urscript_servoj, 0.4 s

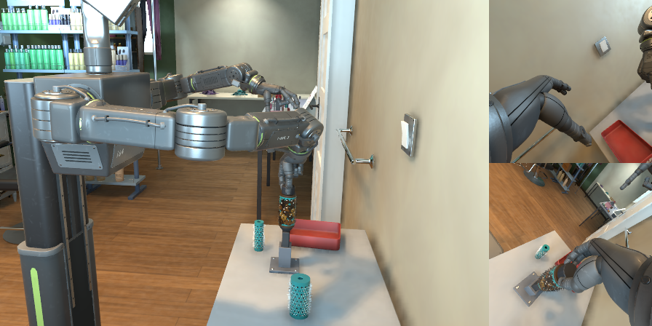R joints 87 11 -93 69 119 -64 -57, 517 81 229, 0 -1 -100, -30 95 -1, 24, tips 14 21 105, 20 56 105, 5 59 106, -8 33 50, -18 33 45. L joints 97 99 -84 125 87 -38 21, 474 346 390, 39 -27 -88, -89 15 -43, 81, tips 13 11 103, 20 -89 104, 5 -89 105, -8 -34 56, -18 -33 50. Torso joints 783. Base. Camera 600 -982 573, -18 95 -25, 98 18 1
servoj([1.5242, 0.1856, -1.6157, 1.1974, 2.0736, -1.1155, -1.0035]) # right
rq_move(178) # right
set_thumb([0.014, 0.021, 0.105]) # right
set_index([0.020, 0.056, 0.105]) # right
set_middle([0.005, 0.059, 0.106]) # right
set_ring([-0.008, 0.033, 0.050]) # right
set_little([-0.018, 0.033, 0.045]) # right
servoj([1.6927, 1.7267, -1.4693, 2.1730, 1.5224, -0.6604, 0.3711]) # left
rq_move(0) # left
set_thumb([0.013, 0.011, 0.103]) # left
set_index([0.020, -0.089, 0.104]) # left
set_middle([0.005, -0.089, 0.105]) # left
set_ring([-0.008, -0.034, 0.056]) # left
set_little([-0.018, -0.033, 0.050]) # left
set_torso([0.783])
set_base([0.000, 0.000, 0.0000])

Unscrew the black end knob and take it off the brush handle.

servoj([1.6385, 0.2831, -1.7777, 1.4627, 1.8791, -0.7817, -0.3819]) # right
rq_move(162) # right
set_thumb([0.014, 0.018, 0.105]) # right
set_index([0.020, 0.058, 0.105]) # right
set_middle([0.005, 0.061, 0.106]) # right
set_ring([-0.008, 0.034, 0.051]) # right
set_little([-0.017, 0.033, 0.046]) # right
servoj([1.6935, 1.7271, -1.4682, 2.1749, 1.5223, -0.6614, 0.3728]) # left
set_thumb([0.013, 0.010, 0.103]) # left
set_middle([0.005, -0.090, 0.105]) # left
set_ring([-0.009, -0.034, 0.056]) # left
set_little([-0.017, -0.033, 0.050]) # left
